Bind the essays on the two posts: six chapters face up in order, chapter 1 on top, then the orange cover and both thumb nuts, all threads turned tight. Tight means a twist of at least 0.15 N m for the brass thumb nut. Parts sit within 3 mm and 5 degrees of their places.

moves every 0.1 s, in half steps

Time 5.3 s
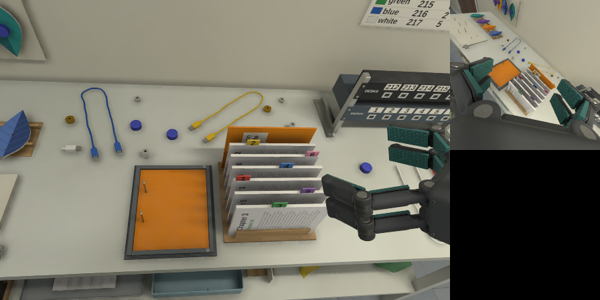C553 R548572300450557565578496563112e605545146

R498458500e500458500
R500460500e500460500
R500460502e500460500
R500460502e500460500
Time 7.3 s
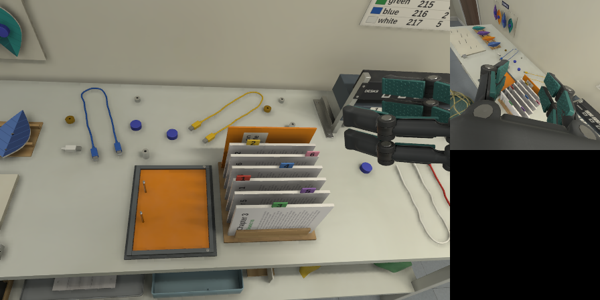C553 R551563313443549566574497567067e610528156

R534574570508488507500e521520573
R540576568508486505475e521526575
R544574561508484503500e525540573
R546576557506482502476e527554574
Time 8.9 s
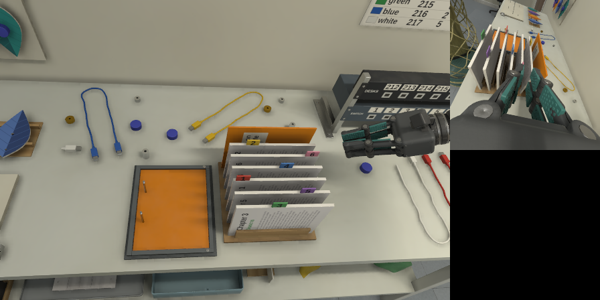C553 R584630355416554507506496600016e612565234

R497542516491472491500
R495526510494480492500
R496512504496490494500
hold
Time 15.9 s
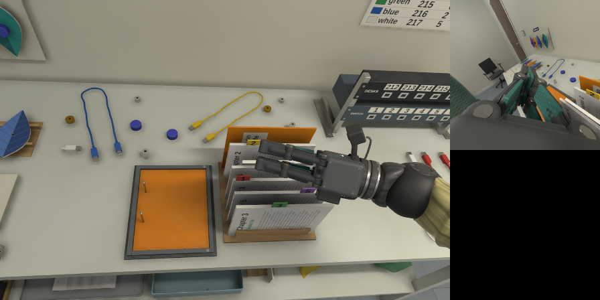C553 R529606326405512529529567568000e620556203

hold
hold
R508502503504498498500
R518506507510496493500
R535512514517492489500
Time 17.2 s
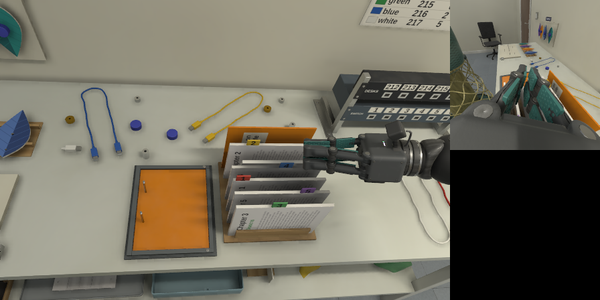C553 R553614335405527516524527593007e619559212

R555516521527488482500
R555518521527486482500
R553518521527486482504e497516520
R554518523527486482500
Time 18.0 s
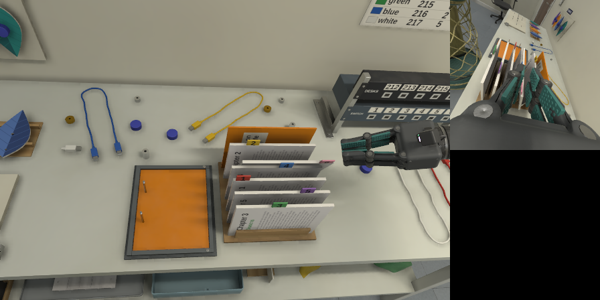C553 R579622344413547512503480598015e617564221

R547528521527486482500
R527542518519490487500e497526518
R507550514511494491500e499530512
R493542508506498496500
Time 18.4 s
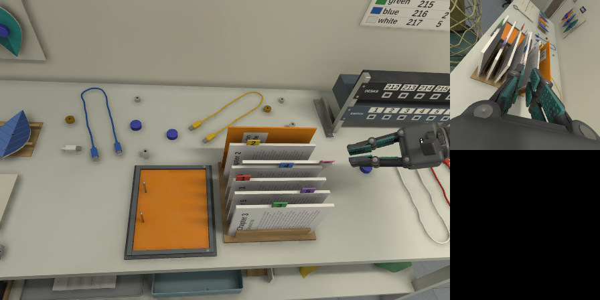C553 R586629348416553512493467594015e616569225

R490524503
R492510500
hold
R498500500
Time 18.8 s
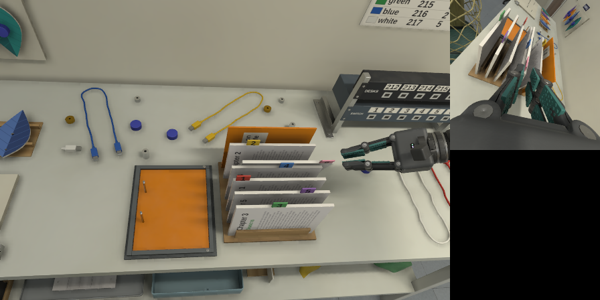C553 R585634349417554513492465593015e616570226

hold
R498500500
R490504501498500500500
R482508503496500498500
R476512505496500498500
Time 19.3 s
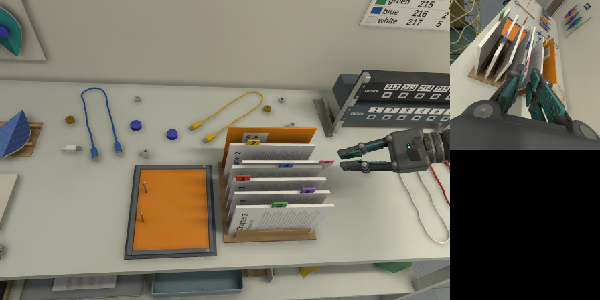C553 R583635349417554512492467594015e616570227

R474514506
R474516504498500500500
R476516503
R478514503
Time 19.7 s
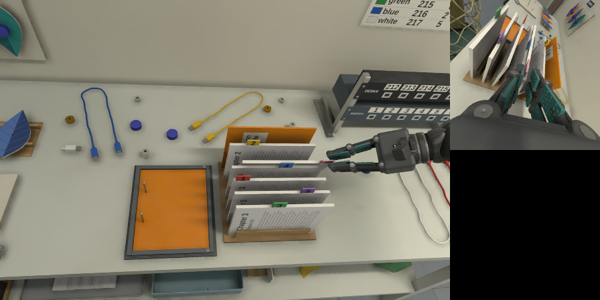C553 R578638349417555511492468594015e615570228

R480510501
R488504501
hold
R500500500
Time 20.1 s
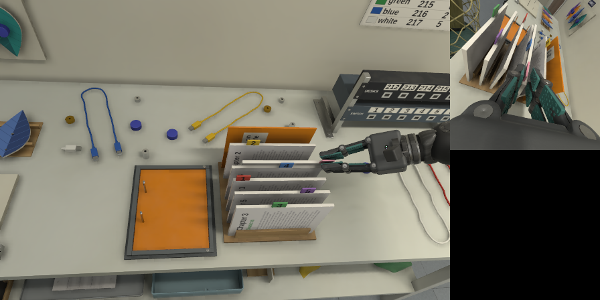C553 R575640350417555511492468594015e615570229

R500500500500500500485
hold
hold
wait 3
R504500500
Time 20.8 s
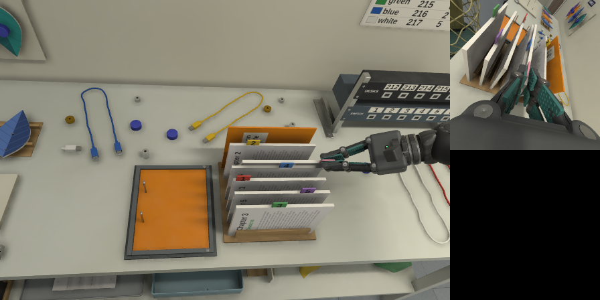C553 R575640350417555511492469595007e615570229

R508500502
R512498501
R516498501
R514498501
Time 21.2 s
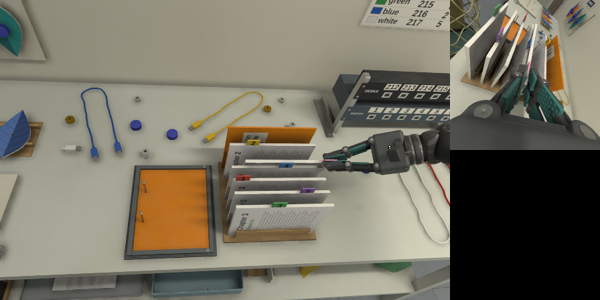C553 R577640350417554511492469595007e615571229

R510498501
R506498502
R502498500500500500510
R500498500500500500508
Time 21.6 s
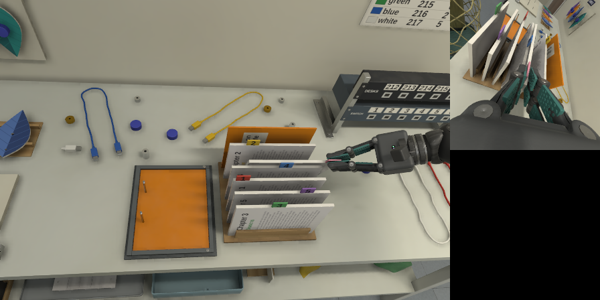C553 R579640350417555511492469595013e615571229

hold
hold
hold
hold
R494504500498498500500
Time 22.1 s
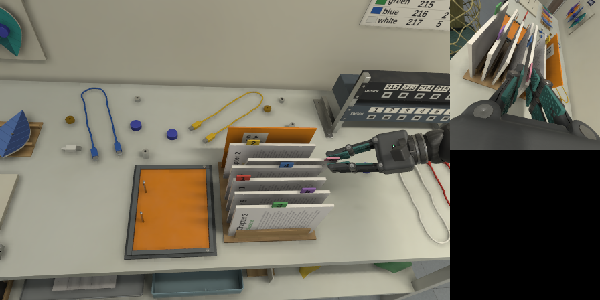C553 R579639350417555511492469595015e615571229

R490508503496498500500
R486512503494500498500
R486510503494500498500e497504508
R490504503e498508506
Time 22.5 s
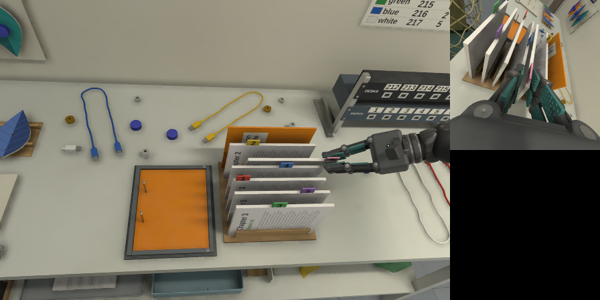C553 R577641351417555509492472596015e614571231

R494502504498500500496
R496498504
R496498504498500500496
R498498504
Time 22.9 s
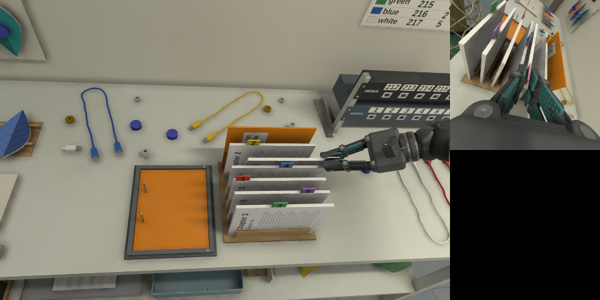C553 R576641352417555509492473596010e614572233

R498498504
hold
hold
R500498500500500500492
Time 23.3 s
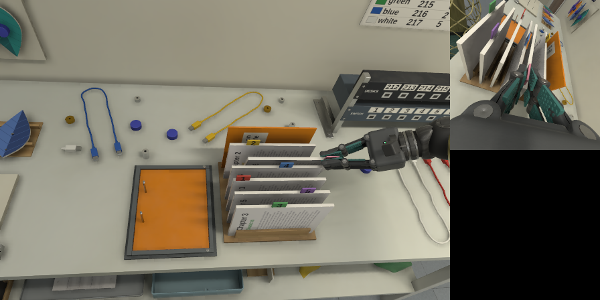C553 R576641352417555508492474596008e613572233

hold
hold
hold
R498492502498498498500
R498486506496498498500
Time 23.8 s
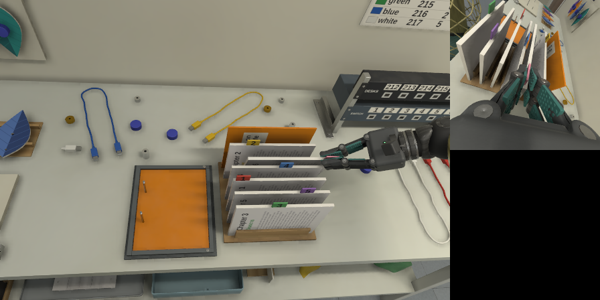C553 R576641352417555508492475596007e613571234

R498480508492500500500
R497480510490500501500
R497476510490500501500
R499470510490500499500
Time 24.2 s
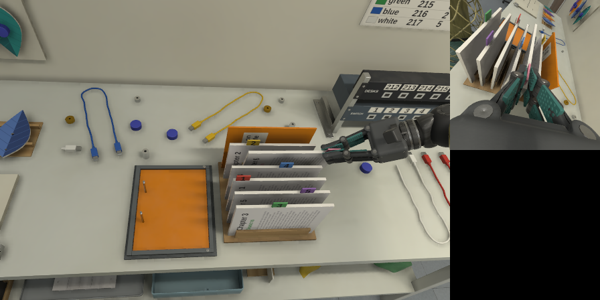C553 R576638354418557504492481598007e611568238

R498466508488500499500
R497466508486500501500
R498464508486500501500
R498460506486500501500
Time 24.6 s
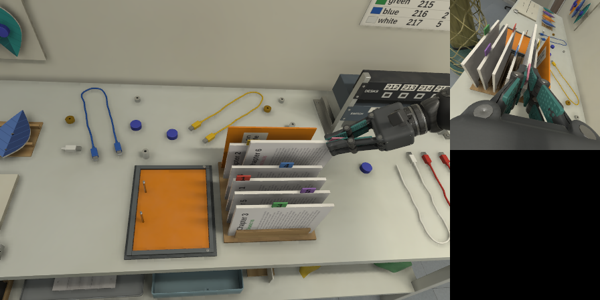C553 R576630356418557498492491599007e608564242

R498464504486500499500
R498474502490500499500e493494510
R498486502494500500500e496500506
R500496500
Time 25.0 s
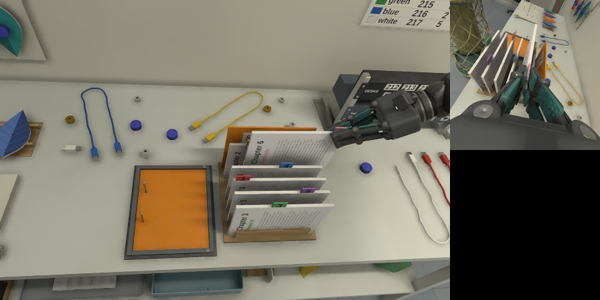C553 R576624357419558494492499600007e606561245

hold
hold
R496488498
R496474498
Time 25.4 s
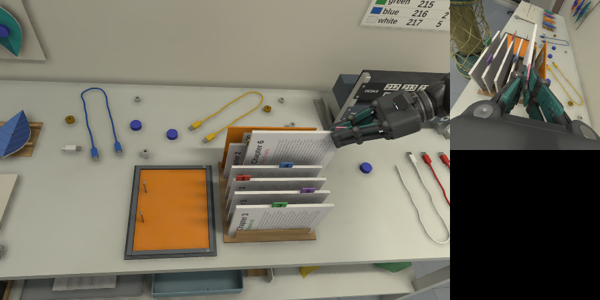C553 R576623357418558493492499600007e606560245

R492448498
R486428499500500502500
R484408499e495460488
R480398497e495458486
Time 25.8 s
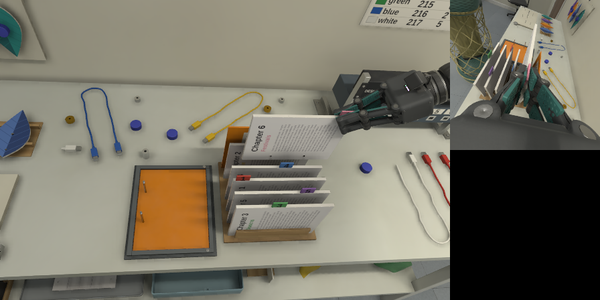C553 R573609357418557494492499600007e605553243

R471410490494504506500e499460478
R461432480487512513500e508470469
R454468471481518517500e519490459
R454498463479520519500
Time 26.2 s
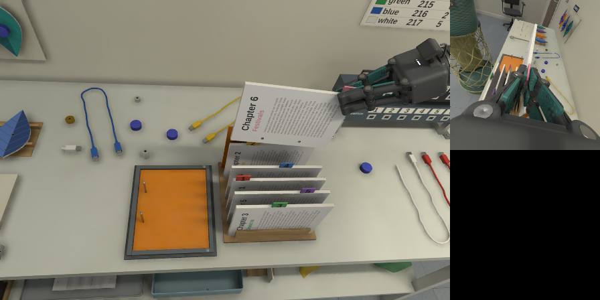C553 R567595354415553495498505600007e606546236

R451514461477520521500
R451518461475522522500
R450518463475522522500
R449516461475522522500
